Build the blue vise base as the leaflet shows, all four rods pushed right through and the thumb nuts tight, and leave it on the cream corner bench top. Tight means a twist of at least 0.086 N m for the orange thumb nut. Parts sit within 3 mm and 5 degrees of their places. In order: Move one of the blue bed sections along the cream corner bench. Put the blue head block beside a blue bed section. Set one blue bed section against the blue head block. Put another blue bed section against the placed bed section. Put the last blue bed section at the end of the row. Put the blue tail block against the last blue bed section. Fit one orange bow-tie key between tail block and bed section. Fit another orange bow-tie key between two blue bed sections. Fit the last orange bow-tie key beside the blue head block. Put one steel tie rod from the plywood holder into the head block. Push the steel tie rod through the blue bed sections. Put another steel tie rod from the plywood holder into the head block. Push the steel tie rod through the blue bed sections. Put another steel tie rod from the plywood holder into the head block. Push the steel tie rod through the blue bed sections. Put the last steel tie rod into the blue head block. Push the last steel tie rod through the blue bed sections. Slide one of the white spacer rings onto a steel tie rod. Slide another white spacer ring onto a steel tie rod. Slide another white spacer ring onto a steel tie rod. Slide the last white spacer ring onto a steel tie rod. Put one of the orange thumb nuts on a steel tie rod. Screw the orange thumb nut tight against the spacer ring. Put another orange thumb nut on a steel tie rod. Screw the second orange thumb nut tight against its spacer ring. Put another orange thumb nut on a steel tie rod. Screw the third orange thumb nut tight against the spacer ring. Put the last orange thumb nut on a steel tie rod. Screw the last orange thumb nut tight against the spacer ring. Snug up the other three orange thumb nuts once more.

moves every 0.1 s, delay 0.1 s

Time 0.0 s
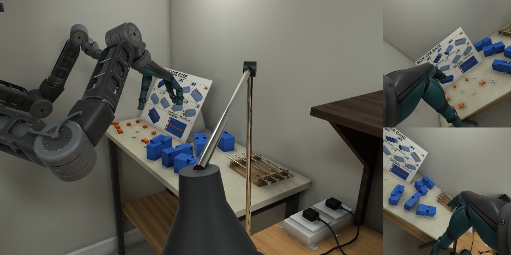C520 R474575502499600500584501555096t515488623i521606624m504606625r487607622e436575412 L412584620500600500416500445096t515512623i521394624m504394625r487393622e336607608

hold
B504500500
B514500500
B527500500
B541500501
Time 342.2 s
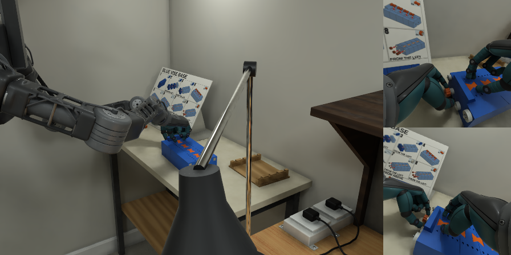C520 R486632574505594533586479546019t515531624i524564625m506564625r490540566e446580456 L483642588528577443410500456017t515475625i515430625m506456574r490460566e357618600

L503520502
L486518494i499499500
L477507488t499493499i500499500
L481491491t500497500
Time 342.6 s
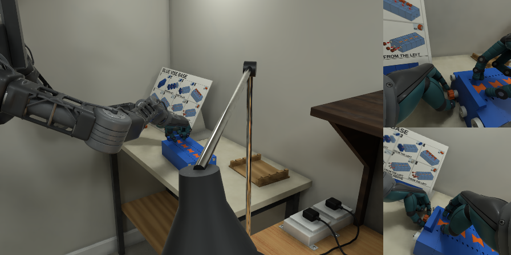C520 R486632574505594533586479546019t515530624i524564625m506564625r490540566e446580456 L486647589528577443410500456018t515477624i515432625m506456574r490460566e359618600

L493482497t500499500
L510484504i501506499
L519495509t500501500i501508499
Rt494482501 L515511507i500503500
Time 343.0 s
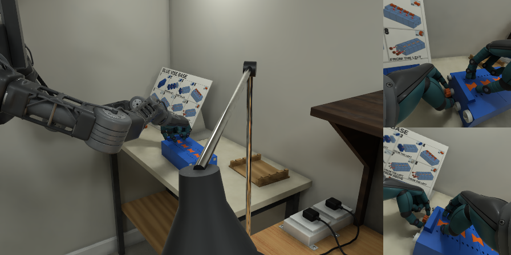C520 R486632574505594533586479546019t515530625i524564625m506564625r490540566e446580456 L484642588528577443410500456016t515474624i515431625m506456574r490460566e360617600

L503521501i499500500
L486519493
L477508488t498493499
L481491491
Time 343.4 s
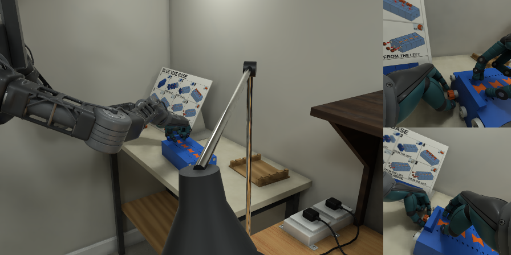C520 R486632574505594533586479546020t515530624i524564625m506564625r490540566e446580456 L486647589528577443410500456018t516477625i515432625m506456574r490460566e359618599

L493482497t500499500
Rt493483501 L510484504
L519495509i501507499
L514511507i501503500
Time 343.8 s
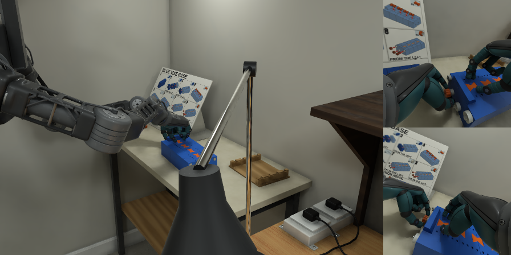C520 R486632574505594533586479546020t515529624i524564625m506564625r490540566e446580456 L485642588528577443410500456016t515474624i515431625m506456574r490460566e360617600

L503521502i500501500
L486519493
R497515495t494484502 L477508487t498493499
L481491491
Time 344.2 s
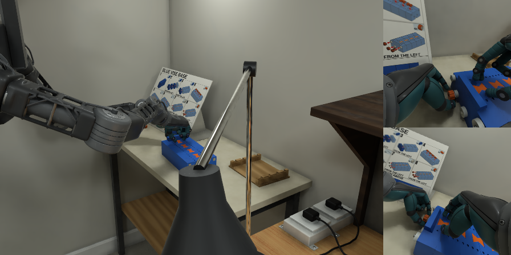C520 R486632574505594533586479546020t515530623i524564625m506564625r490540566e446580456 L485647589528577443410500456018t516477625i515432625m506456574r490460566e359618599

L494482498t500499500
R498516496t494485502 L510484505t500501500
L519496509t500501500i501506499
L515511507i501502500
